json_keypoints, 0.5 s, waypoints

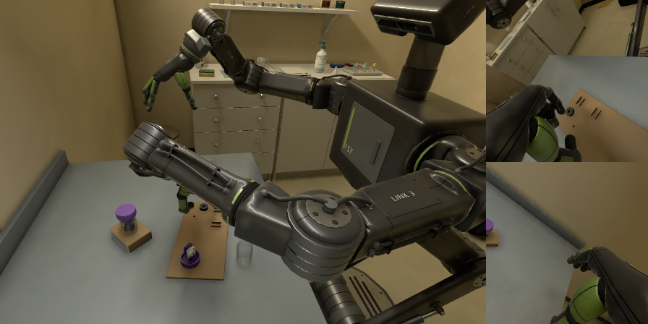R 550 -214 998, 0 0 -100, 100 0 0, 96, tips 15 -12 123, 21 106 124, 4 106 125, -13 107 122, -28 104 102. L 500 19 853, 0 -1 -100, 55 84 -1, 21, tips 17 -22 106, 17 -73 107, 7 -43 74, -9 -40 66, -21 -39 60. Base. Camera 500 518 1272, -18 -83 -53, -98 18 5
{"right": {"points": [550.0, -214.2, 1118.1, 491.7, -214.1, 998.2, 607.7, -214.1, 997.9], "thumb": [14.9, -12.0, 123.1], "index": [21.1, 105.7, 124.2], "middle": [3.9, 106.3, 125.3], "ring": [-12.6, 106.7, 121.6], "little": [-28.2, 104.4, 102.2]}, "left": {"points": [499.9, 20.1, 972.6, 511.0, 36.0, 852.4, 488.6, 1.8, 852.8], "thumb": [16.9, -22.4, 106.2], "index": [16.7, -73.2, 107.3], "middle": [6.6, -43.4, 74.0], "ring": [-9.4, -40.0, 66.3], "little": [-21.3, -38.9, 59.6]}, "base": [0.0, 0.0, 0.000]}

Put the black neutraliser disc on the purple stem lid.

{"right": {"points": [550.1, -213.7, 1118.2, 491.9, -213.8, 998.2, 607.9, -213.8, 998.1]}, "left": {"points": [480.0, -53.1, 938.7, 484.6, -38.2, 818.3, 476.8, -75.3, 819.3], "thumb": [16.5, -22.5, 106.1], "index": [17.9, -67.1, 106.5], "middle": [5.8, -43.6, 74.3], "ring": [-9.5, -39.9, 66.2], "little": [-20.9, -39.2, 58.8]}, "base": [-0.5, 0.0, 0.000]}
